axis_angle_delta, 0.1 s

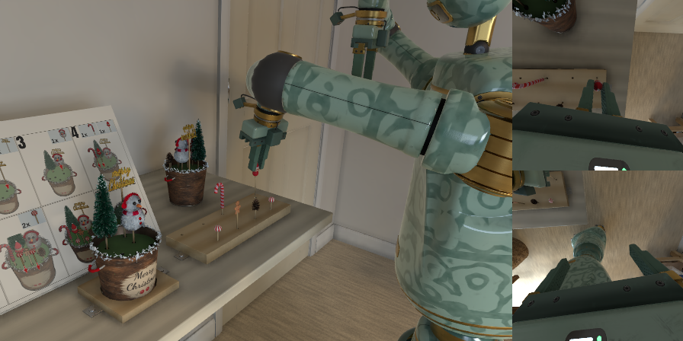R 279 -223 1171, 0 0 -100, -17 -99 0, 110. L 502 -137 954, 20 -14 -97, -52 -85 2, 15. Camera 240 799 1289, 25 -91 -34, -96 -29 5

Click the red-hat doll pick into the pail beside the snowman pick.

right position: 0.0 0.0 0.0
left position: 0.3 2.8 2.4; rotation: 0.58 0.65 0.50 0.1; gripper: 0.0
